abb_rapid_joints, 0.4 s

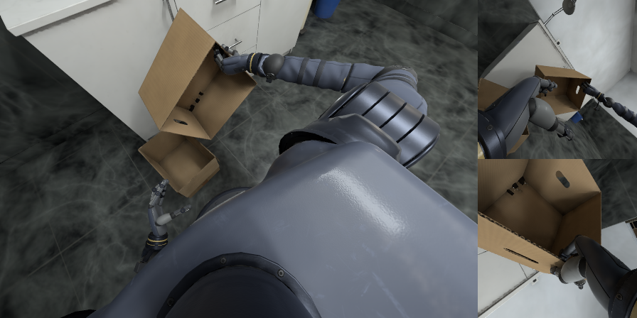R joints 1 69 -20 108 46 1 -100, 587 -365 691, 98 -13 15, 19 86 -46, 0, tips 14 36 124, 21 46 124, 5 49 123, -13 51 123, -26 51 109. L joints -32 26 -19 103 -22 44 112, 291 75 551, 9 -99 7, -96 -11 -24, 96, tips 15 12 123, 21 -106 124, 4 -106 125, -13 -107 122, -28 -104 102. Torso joints 411. Camera 93 -36 1096, 28 -23 -93, -64 -77 0
T_ROB_R: MoveAbsJ [1.2,69.1,-20.1,108.1,46.4,1.0,-100.5], vmax, fine, tool0;
T_ROB_R: g_MoveTo 0.0;
T_ROB_R: Set_thumb [14.4,35.7,124.2];
T_ROB_R: Set_index [20.8,46.5,124.4];
T_ROB_R: Set_middle [4.8,49.4,123.0];
T_ROB_R: Set_ring [-12.6,51.3,122.6];
T_ROB_R: Set_little [-26.5,51.0,109.5];
T_ROB_L: MoveAbsJ [-32.0,26.5,-18.5,103.3,-21.9,43.9,112.3], vmax, fine, tool0;
T_ROB_L: g_MoveTo 96.0;
T_ROB_L: Set_thumb [15.0,12.0,123.1];
T_ROB_L: Set_index [21.1,-105.6,124.2];
T_ROB_L: Set_middle [4.0,-106.2,125.3];
T_ROB_L: Set_ring [-12.6,-106.9,121.5];
T_ROB_L: Set_little [-28.1,-104.4,102.2];
Set_torso [410.8];

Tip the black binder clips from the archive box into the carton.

T_ROB_R: MoveAbsJ [2.0,68.6,-21.2,108.0,45.8,2.4,-100.7], vmax, fine, tool0;
T_ROB_R: Set_thumb [20.9,75.6,103.1];
T_ROB_R: Set_index [18.7,28.1,114.9];
T_ROB_R: Set_middle [5.1,43.9,119.5];
T_ROB_R: Set_ring [-11.0,41.7,117.8];
T_ROB_R: Set_little [-25.6,47.2,107.9];
T_ROB_L: MoveAbsJ [-32.0,26.5,-18.5,103.2,-21.9,43.9,112.3], vmax, fine, tool0;
